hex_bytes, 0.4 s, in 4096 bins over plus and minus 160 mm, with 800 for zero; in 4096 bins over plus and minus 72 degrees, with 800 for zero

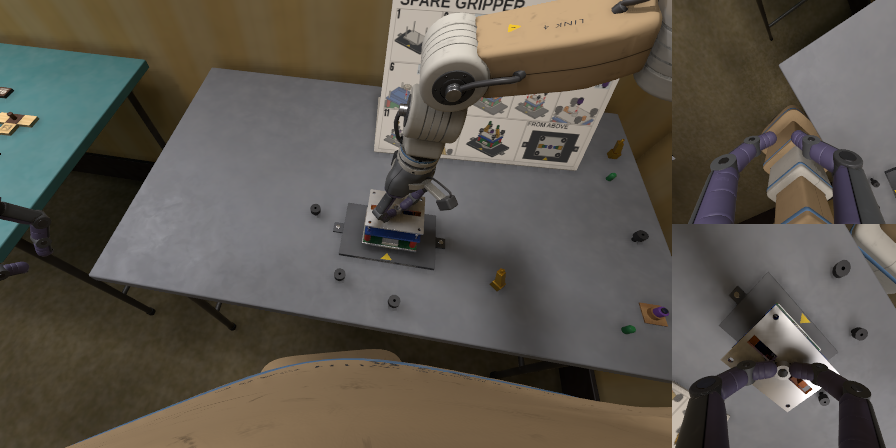R 117 516 323, -3 100 0, -82 -2 -57, 12, tips 0 -15 130, 0 13 131. L -422 405 180, 0 100 -1, 63 0 78, 16, tips 0 17 146, 0 -16 146. Base. Head -5 60. Camera 622, 0 87 50, 100 0 0

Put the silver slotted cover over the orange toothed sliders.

7FF7FD86F800800800FFF800800800800800800800800800800800800DF4800800800800800800800800800800800
